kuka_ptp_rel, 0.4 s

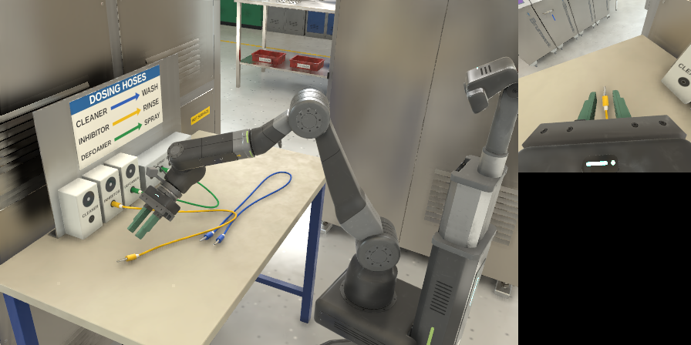R joints -31 37 69 55 48 -78, 566 426 906, 13 80 -59, 99 -16 0, 30. Torso joints 283. Base. Camera -345 1119 1693, 52 -71 -48, -79 -61 3

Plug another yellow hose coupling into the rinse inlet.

PTP_REL {A1 -0.07, A2 0.14, A3 0.05, A4 0.20, A5 0.13, A6 -0.82}
